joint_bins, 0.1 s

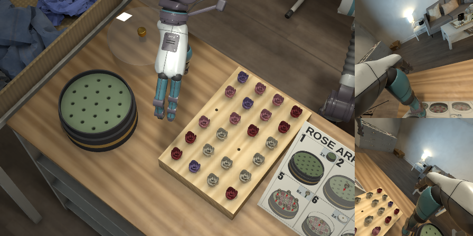R joints 48 144 -30 112 -11 23 146, 608 -565 295, 18 6 -98, 98 2 18, 119, tips 21 -14 152, 30 130 154, 6 130 155. L joints 116 8 -42 89 36 -115 47, 831 -53 295, 0 0 -100, -100 0 0, 119, tips 21 13 152, 30 -130 154, 6 -130 154. Torso joints 280. Camera 1223 -335 1441, -43 -16 -89, -30 95 -3

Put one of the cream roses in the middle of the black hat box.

129 123 131 130 145 115 113 255 128 128 128 128 128 128 128 128 128 128 128 128 128 128 128 128 255 128 128 128 128 128 128 128 128 128 128
